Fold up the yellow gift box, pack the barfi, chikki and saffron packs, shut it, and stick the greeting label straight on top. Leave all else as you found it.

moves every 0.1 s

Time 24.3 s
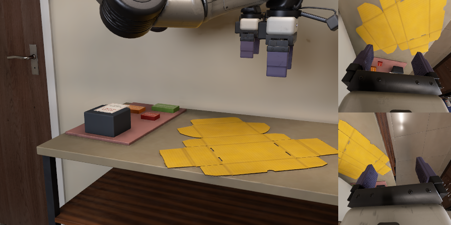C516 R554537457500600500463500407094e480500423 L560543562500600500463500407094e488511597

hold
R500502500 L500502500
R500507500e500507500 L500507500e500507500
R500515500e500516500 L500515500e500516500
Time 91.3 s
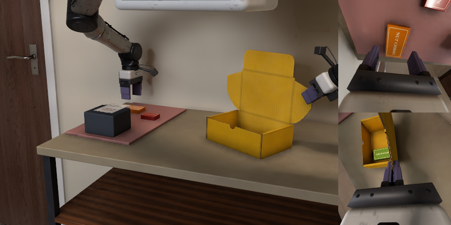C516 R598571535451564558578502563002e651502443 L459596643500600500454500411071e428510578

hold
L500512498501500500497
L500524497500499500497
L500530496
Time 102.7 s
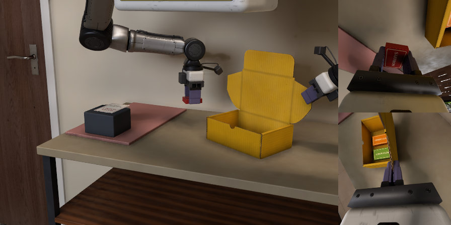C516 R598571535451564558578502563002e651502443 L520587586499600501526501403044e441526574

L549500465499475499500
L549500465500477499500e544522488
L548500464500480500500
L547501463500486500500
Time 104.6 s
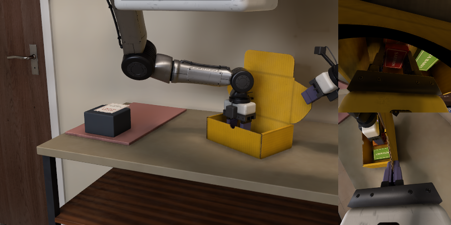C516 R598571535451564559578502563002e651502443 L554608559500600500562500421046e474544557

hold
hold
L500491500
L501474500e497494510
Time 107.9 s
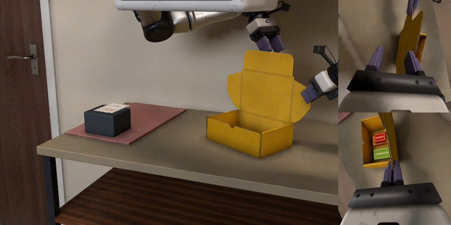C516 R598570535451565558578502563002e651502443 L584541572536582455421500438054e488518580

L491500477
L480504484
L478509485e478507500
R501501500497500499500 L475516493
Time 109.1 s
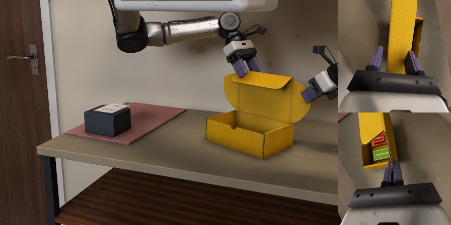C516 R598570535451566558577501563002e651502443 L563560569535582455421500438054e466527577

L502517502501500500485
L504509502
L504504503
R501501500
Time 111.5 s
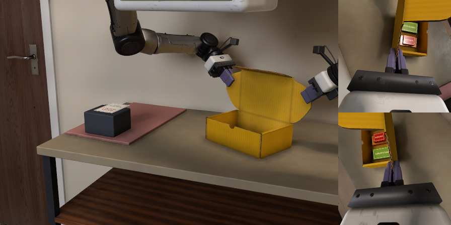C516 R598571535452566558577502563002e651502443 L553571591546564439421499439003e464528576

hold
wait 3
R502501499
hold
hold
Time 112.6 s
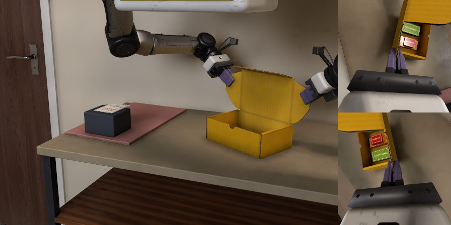C516 R596571534461566564586501552002e648509436 L552571590554565446430499429002e458530574

R492501496501524500500 L494501494500477500500
R491501497501527500500 L493501492500473500500
R489501498501530501500 L493501490500469500500
R488501499501533501500 L494501489499467500500
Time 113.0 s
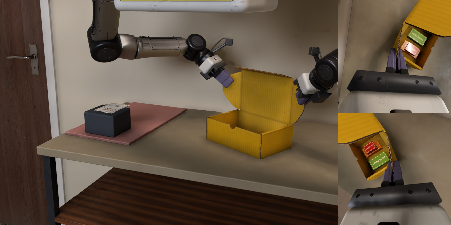C516 R593571532487565575598500518002e634528425 L550571587570565470460500408002e444533568

R488501501501535501500 L496501488499466501500
R488501503500535501500 L498501488499466501500
R489501504500535501500 L500501487499466500500
R489501505501535500500e435536515 L502502487500467500500e506536446
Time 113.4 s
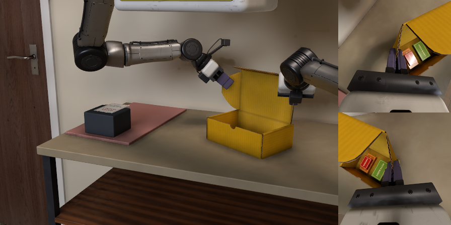C516 R587571533524565572595500468002e608548424 L549571582576565507509500400002e436540556

R490502505502534499500e437530520 L503502486500467499500
R490502506502533499500e438524523 L504503487500468498500
R490503506503530498500e444518523 L503503488501470497500
R491504504504525497500e456510519 L501504489502476495500
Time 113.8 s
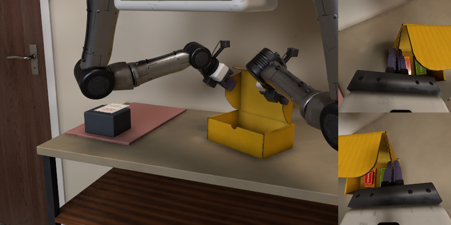C516 R583571535556562555570500429002e583558433 L550571577567561542552501415002e445555527

R492505500507517494500 L498506490504484492500
R491508496509510490500 L494508491507491488500
R490511492512504486500 L490511490511496485500
R488513490514501483500 L488514490513499482500
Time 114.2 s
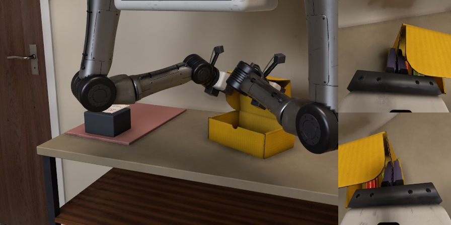C516 R579574534573545552558502418002e574559434 L548574573568545558565499424002e445558507

R489515490514500481500 L488516491514500481500
R490515492514501482500e500500498 L489517492513500482500
R492514493512501485500 L491516493511499484500
R495511496509500488500 L493513495508499488500
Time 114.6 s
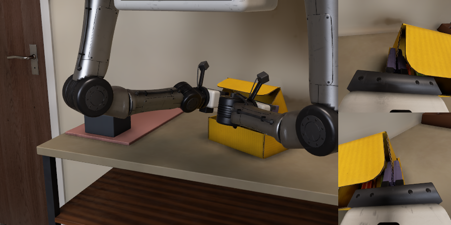C516 R574580530580514558558503419002e574559432 L544579570576513564564498423002e447557490

R498506498505500494500 L496508497
R500502500 L498504499500500498500
hold
hold
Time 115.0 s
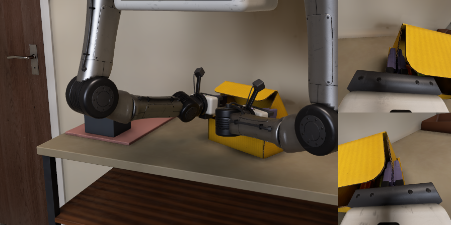C516 R574582530581507559559503419002e574559433 L543581569576506564564498423002e449557487

R500500500500500500516
hold
hold
hold
hold
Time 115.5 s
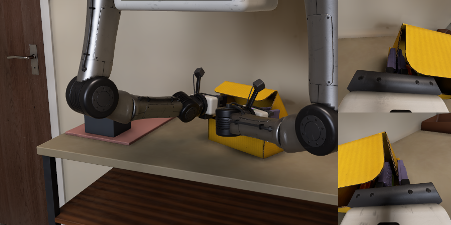C516 R574582530581507559559503419018e574559433 L543581569576506564564497424002e449557486

hold
R495500496499500501508
R482498486
R474494477495497502534
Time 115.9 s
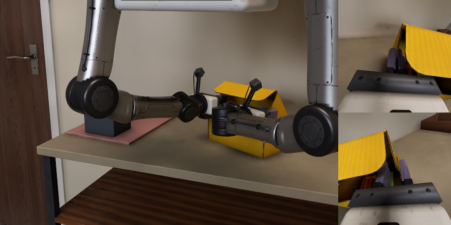C516 R569581526580509559559503419030e572559431 L543581569576506564564497424002e449557486

R481489475484492506500
R495484477474488509500e514493467
R502481480470486511500e519492472
R503481483470485511500e520493482
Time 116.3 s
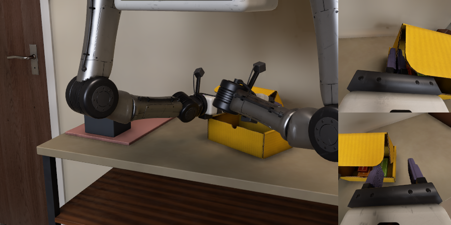C516 R566574517566541563573485433060e575557419 L543581569576506564565497424002e449557486

R502483489471483510500e520495493
R501485495473480508523e522497505
R500486501474477508500e525499516
R499488506476475508500e527499525
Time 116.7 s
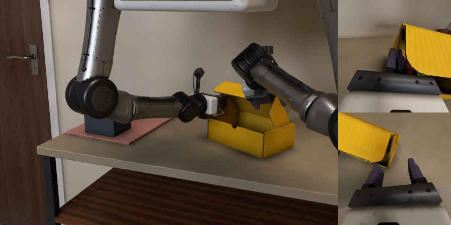C516 R567568516541572557591476466065e585555419 L543581569576506564564497424002e449557486

R498490512477474508500e527498533
R498492515479473508500e527497539
R497493518480472508500
R497493519481471508500
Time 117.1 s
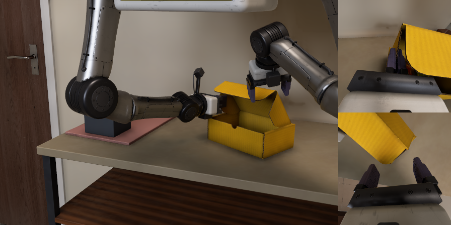C516 R566564522512590543598482510083e596554434 L543581569576506564564497424002e449557486

R497492519481471509500
R498492518481471509500
R496493519480471508500e518485551
R493496523481474507494e523477558
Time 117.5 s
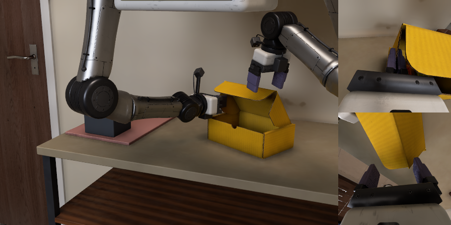C516 R565561530488598516586502551083e604550454 L543581569576506564564497424002e449557486

R487501529482480503500e521472563
R482508533485487500500e512470565
R477513535488494496500e503470561
R480516529492499495500e497475548
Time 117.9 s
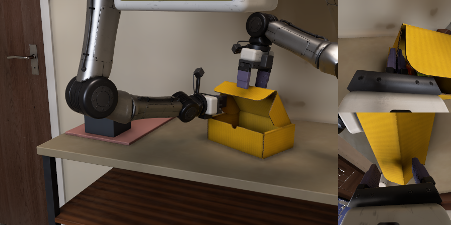C516 R558565544488599494577513563077e610538479 L543581569576506564564497424002e449557486

R487516518496501497500e494487527
R495514507499501499500
R498508501
hold
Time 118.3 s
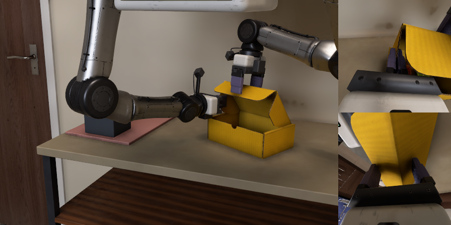C516 R555569547490599492578513562077e609535486 L543581569576506564564497424002e449557486

R500501500500500500500
hold
hold
L500500500500500500500
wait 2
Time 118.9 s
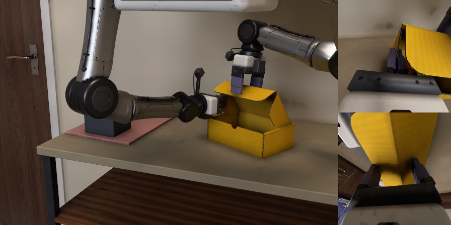C516 R556570547490599492578513562077e608535486 L543581569576506564564498424002e449557486

hold
hold
L500500500500500499516
hold
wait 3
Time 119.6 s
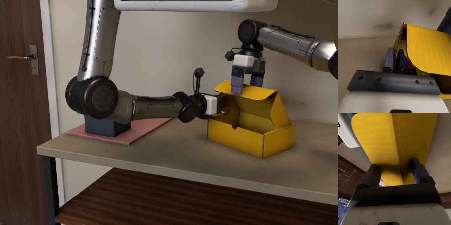C516 R556570547490599492578513562077e608535486 L543581569576506564564498424015e449557486

L500500500499500500500
hold
L500500500
L494500495499500500508
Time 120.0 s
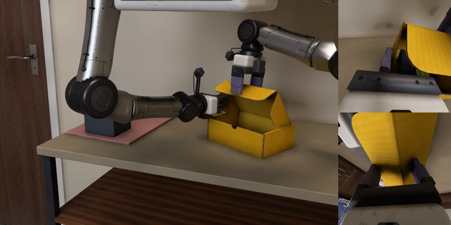C516 R556570547490599492578513562077e608535486 L543581569576506564564497424022e449557487

L482500484499499501500
R499500499 L467496484498499502500
L457489499496500506500
L452481519494502509500
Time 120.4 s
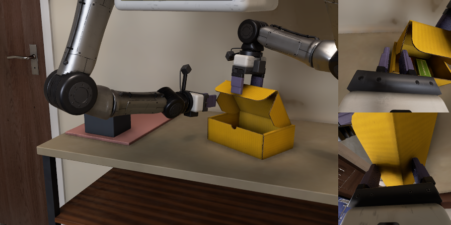C516 R556569547490599492578513562077e609535486 L529578567576514564565498424026e437553483

L451477530493503510500
R499502501502500498495 L456479529492506509500
R499505499505500494500 L465482524490511506500
R498507498508500490492 L470484522488515504500e442447583
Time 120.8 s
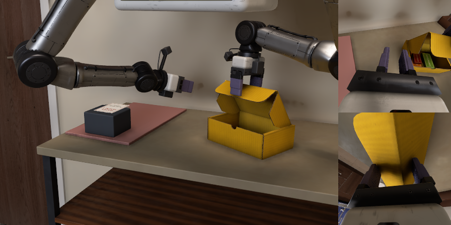C516 R555571547496600497578505562072e608535486 L512570578580530552556494417026e409540510

R498507498509500489500 L475487518487517502500e455439583
R498507498508500490500 L482489514487518500500
R499506499507500491500 L486491512487518499500
R499506499506500492497 L488493511488517500500
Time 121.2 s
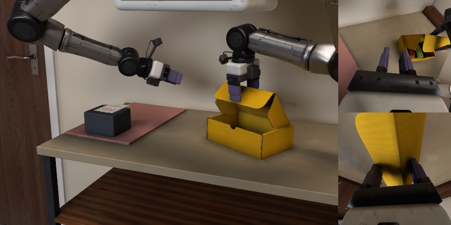C516 R555573547511599508578487562066e608536486 L505565584590538524534478408026e395514544

R500505499505500493500 L488495509490514500500
R499505499505500495500 L489496507491512500500e507458540
R500504499504500495500 L490496505492512500500e507470527
R500504499504500495497 L491496505492512500500e507479519
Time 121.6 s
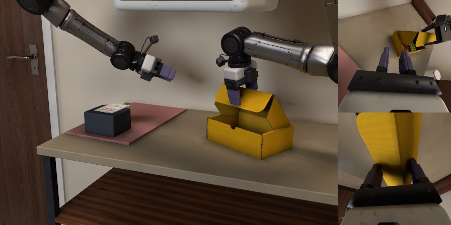C516 R554574547519597515576476560064e607536486 L500563587592539503517467407026e398495562

R500505499506500493500 L489496506490515501500e508485516
R499507499508500490500 L486496509486521503500e509489515
R499508499509500488497 L481497512484525506500
R500508500510500487500 L479498513483527509500
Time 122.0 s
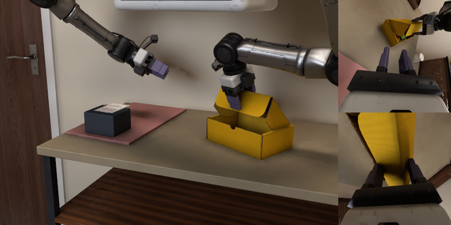C516 R554577546533591526571458556061e606537486 L494562591585542468493449414026e402490569

R500508500511500486496 L477499514483528512500
R501508500512500486500 L476500515484528514500
R500510500510500488500 L476502515486529515500
R498514499505500493500 L477505515488529516500
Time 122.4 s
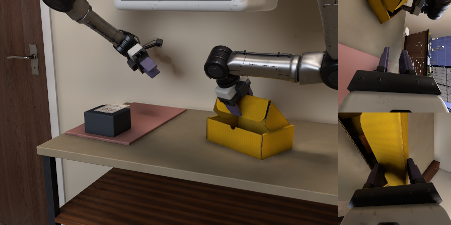C516 R554581546548579538562438549057e603538487 L483562598555546430475429434026e412494577

R498516498501500498500 L477507517491529518500
R499515498497500503500 L476508518494529519500
R500513499493500508506 L475510518496529519500
R501512500487500515500 L476512518498529519500
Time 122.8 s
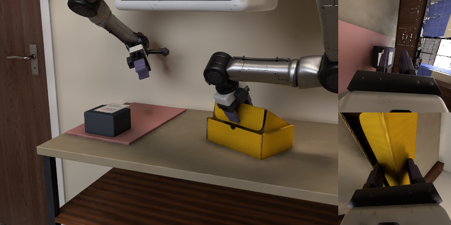C516 R553586546543583534565445552057e601539486 L472566606509549413473417451026e430499586

R502511500482500521509e511498494 L476515517500529520512
R501509500480500524500e512497495 L475519515501529520500e548505514
R500508499480500525500 L475524508500525517500e542505510
R499508498480500525500 L479528495499517511500
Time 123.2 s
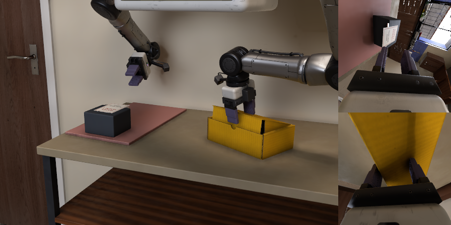C516 R553589546512599510577484562066e605539484 L461573611465546418480411459038e449501591

R498509497481500523500 L485528485499509505500
R497510497484500520500 L492518488
R497508498488500515500 L499506496500501500500
R498504499493500508500
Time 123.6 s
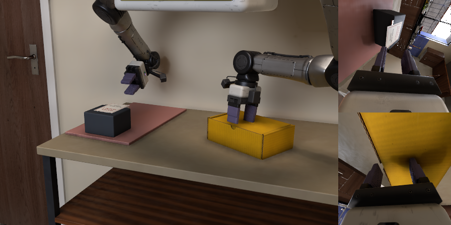C516 R552592545488599490577515562066e605539483 L459579608460544420481410460038e450504590

R502498499498500502460
R510487499504500499460 L499501499
R522475501507501497460
R535468503508501498500
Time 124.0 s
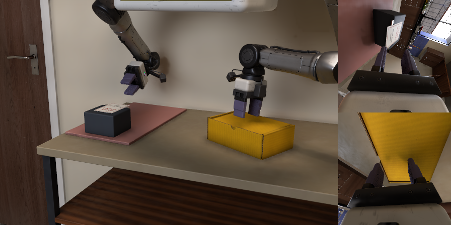C516 R558585545490599496578510562055e609538481 L458579607460544420481410461038e450505589

R542469504507500500460
R546474504505500502460
R545480504504500504468
R540484505503500504500
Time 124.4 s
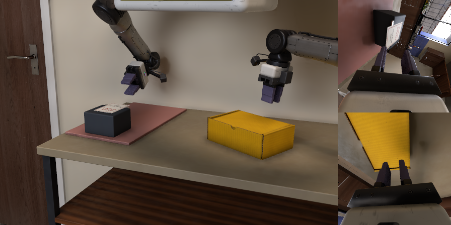C516 R577575546487599504578508563019e622532474 L458579607460544420481410461038e450505589

R531488503502499503500
R516494502
R505498500500500501500
R500500500
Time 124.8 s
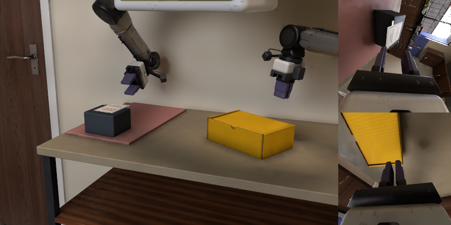C516 R583573547484599505577509563008e627529471 L458579607460544420481410461038e450505589

hold
hold
hold
R499500501
R498500501
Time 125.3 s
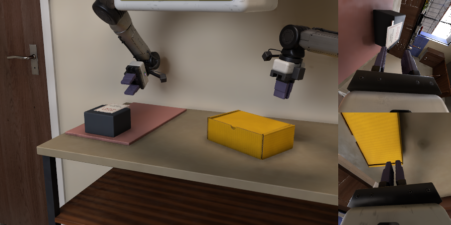C516 R583573547484599505577509563008e627529472 L458579607460544420481410461038e450505589

hold
hold
hold
L497509492496500502503
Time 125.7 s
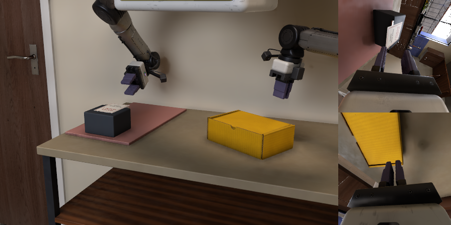C516 R583573547485599505577509563008e627529472 L458579607460544420481410461038e450505589

L493518484493499503500
L490523477492499503500
L488519476495500502500
L489514478497500501500
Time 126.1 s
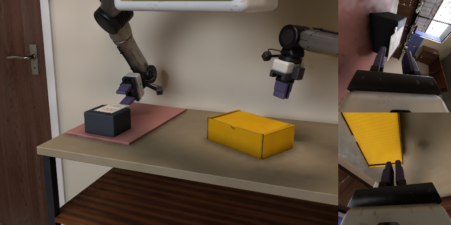C516 R583573547485599505577509563008e627529472 L454588598458534416485406469041e452512586

R500500500 L491509482
L495504490500500500500
L498501496
hold
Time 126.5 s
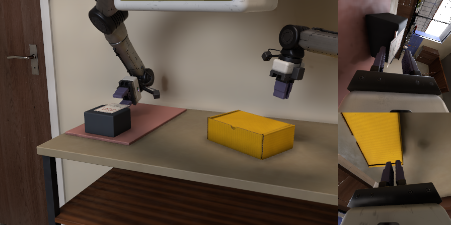C516 R583573547485599505577509563008e627529472 L452589594458534416485406470041e448512585

L500500501500500500460
hold
hold
hold
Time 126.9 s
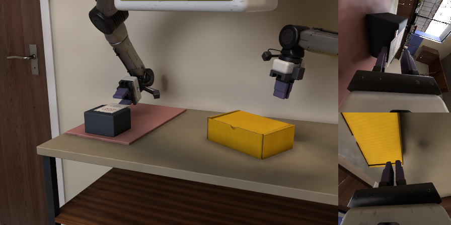C516 R583573547485599505577509563008e627529472 L452589595458534416485406470030e448512585

hold
hold
hold
hold
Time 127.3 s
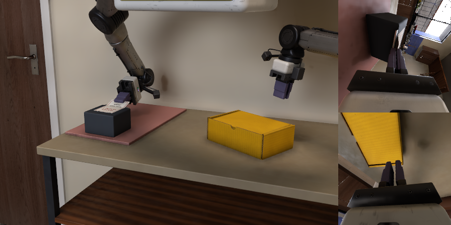C516 R583573547485599505577509563008e627529472 L452589595458534416485406470000e448512585

hold
hold
L501494502503500499500
L502487504506500497500
